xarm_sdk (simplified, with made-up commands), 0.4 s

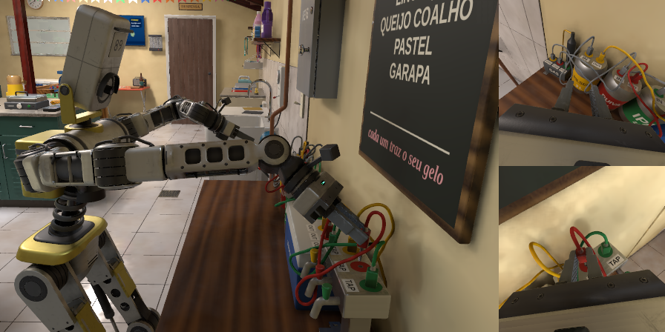R 753 -393 254, 77 -27 -57, -33 -94 0, 17. L 474 328 254, 77 42 -48, 49 -87 1, 32. Base. Camera 619 -1019 553, -10 95 -28, 99 11 2
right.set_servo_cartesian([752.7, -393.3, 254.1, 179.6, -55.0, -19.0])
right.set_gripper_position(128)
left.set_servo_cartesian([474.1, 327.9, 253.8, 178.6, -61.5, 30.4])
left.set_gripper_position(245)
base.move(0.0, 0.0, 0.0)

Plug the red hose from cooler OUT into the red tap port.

right.set_servo_cartesian([753.9, -393.8, 248.7, 180.4, -55.5, -19.8])
right.set_gripper_position(0)
left.set_servo_cartesian([474.2, 328.1, 253.6, 178.6, -61.5, 30.5])
